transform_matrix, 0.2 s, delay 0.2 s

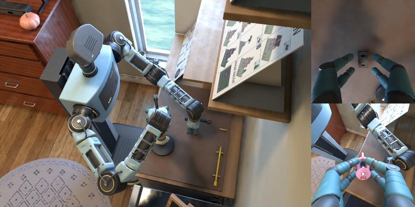R 366 -72 1131, -23 54 -81, 92 38 -1, 10, tips 18 -15 129, 19 11 128, -19 23 131, -19 -23 131. L 522 34 810, 0 0 -100, 0 -100 0, 41, tips 19 28 131, 19 -29 131, -19 -28 131, -19 28 131. Base. Camera 589 -631 2257, -19 47 -87, 97 24 -8
right matrix: -0.307 0.924 -0.228 0.366 0.750 0.383 0.540 -0.072 0.586 -0.005 -0.810 1.131; gripper: 0.010; thumb: 0.018 -0.015 0.129; index: 0.019 0.011 0.128; middle: -0.019 0.023 0.131; ring: -0.019 -0.023 0.131
left matrix: 1.000 -0.002 -0.003 0.522 -0.002 -1.000 0.003 0.034 -0.003 -0.003 -1.000 0.810; gripper: 0.041; thumb: 0.019 0.028 0.131; index: 0.019 -0.029 0.131; middle: -0.019 -0.028 0.131; ring: -0.019 0.028 0.131
base: 0.000 0.000 0.000

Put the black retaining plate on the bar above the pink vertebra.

right matrix: -0.307 0.924 -0.229 0.366 0.750 0.383 0.540 -0.072 0.586 -0.005 -0.810 1.131; gripper: 0.009; thumb: 0.019 -0.015 0.129; index: 0.019 0.011 0.127; middle: -0.019 0.010 0.127; ring: -0.019 -0.010 0.127
left matrix: 1.000 -0.003 0.003 0.522 -0.003 -1.000 0.002 0.034 0.003 -0.002 -1.000 0.787; gripper: 0.038; thumb: 0.019 0.027 0.131; index: 0.019 -0.027 0.131; middle: -0.019 -0.027 0.131; ring: -0.019 0.027 0.131
